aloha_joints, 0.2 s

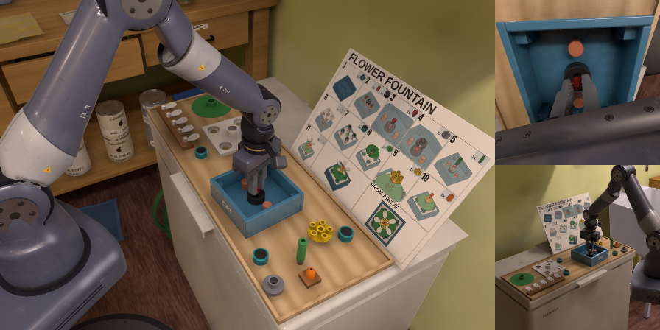R joints 27 47 89 0 44 73, 467 -208 66, -1 0 -100, -99 17 1, 16. Torso joints 508. Base. Camera -121 -560 746, 63 40 -67, 54 -84 0
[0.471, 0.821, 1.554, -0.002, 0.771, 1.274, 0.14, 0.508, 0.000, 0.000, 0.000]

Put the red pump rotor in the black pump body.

[0.470, 0.833, 1.553, -0.002, 0.759, 1.275, 0.10, 0.508, 0.000, 0.000, 0.000]
